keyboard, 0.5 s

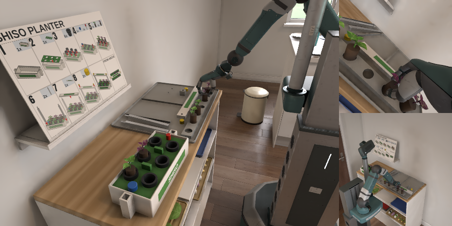R 171 517 1073, -8 100 3, -94 -9 33, 24, tips 15 28 124, 21 66 125, 4 67 125. Base. Camera 1438, -2 51 86, 100 4 0

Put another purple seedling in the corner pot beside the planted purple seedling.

> r16 x15 index 0 -1 0 middle 0 -1 0
